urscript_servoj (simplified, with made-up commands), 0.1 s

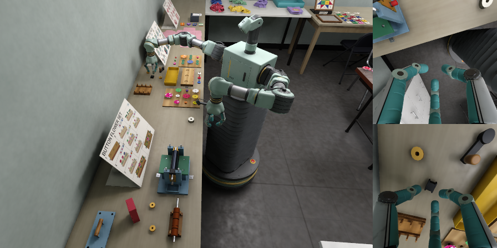R joints 122 97 -127 66 -122 100 -5, 259 -747 63, 0 0 -100, -56 83 0, 34, tips 0 -40 146, 15 9 147, -15 9 147. L joints 111 34 -99 107 -106 106 -83, 459 142 235, 0 0 -100, -51 -86 0, 32, tips 0 24 146, 21 -12 146, -21 -12 147. Torso joints 339. Base. Camera 1121 688 1056, -47 -54 -70, -76 65 0
right: servoj([2.1235, 1.6950, -2.2223, 1.1512, -2.1244, 1.7417, -0.0827])
right: rq_move(195)
right: set_thumb([0.000, -0.040, 0.146])
right: set_index([0.015, 0.009, 0.147])
right: set_middle([-0.015, 0.009, 0.147])
left: servoj([1.9410, 0.5991, -1.7275, 1.8731, -1.8574, 1.8585, -1.4496])
left: rq_move(197)
left: set_thumb([0.000, 0.024, 0.146])
left: set_index([0.021, -0.012, 0.146])
left: set_middle([-0.021, -0.012, 0.147])
set_torso([0.339])
set_base([0.000, 0.000, 0.0000])

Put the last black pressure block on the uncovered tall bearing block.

right: servoj([2.1205, 1.6897, -2.2462, 1.1456, -2.0968, 1.7127, -0.0930])
left: set_thumb([0.000, 0.025, 0.146])
left: set_middle([-0.020, -0.011, 0.146])
set_base([0.000, 0.000, 0.0001])
